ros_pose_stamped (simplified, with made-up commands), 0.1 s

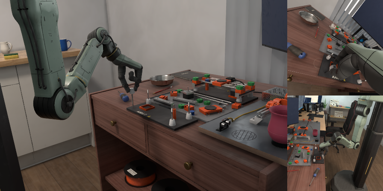R 447 165 107, 1 -1 -100, 98 -19 1, 6, tips 20 38 149, 21 72 150, 8 54 76, -13 52 68. Base. Camera -92 -809 412, 50 81 -30, 84 -54 -6
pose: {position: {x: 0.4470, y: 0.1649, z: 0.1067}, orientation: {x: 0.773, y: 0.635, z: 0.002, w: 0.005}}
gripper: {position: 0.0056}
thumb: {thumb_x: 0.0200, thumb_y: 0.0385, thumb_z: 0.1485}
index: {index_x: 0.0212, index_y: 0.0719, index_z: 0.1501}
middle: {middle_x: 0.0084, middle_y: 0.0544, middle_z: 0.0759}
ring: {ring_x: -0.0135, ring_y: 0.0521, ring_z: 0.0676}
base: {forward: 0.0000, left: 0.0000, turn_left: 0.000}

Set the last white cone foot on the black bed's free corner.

pose: {position: {x: 0.4471, y: 0.1648, z: 0.1022}, orientation: {x: 0.772, y: 0.635, z: 0.002, w: 0.005}}
gripper: {position: 0.0000}
thumb: {thumb_x: 0.0222, thumb_y: 0.0541, thumb_z: 0.1442}
index: {index_x: 0.0233, index_y: 0.0567, index_z: 0.1450}
middle: {middle_x: 0.0083, middle_y: 0.0540, middle_z: 0.0760}
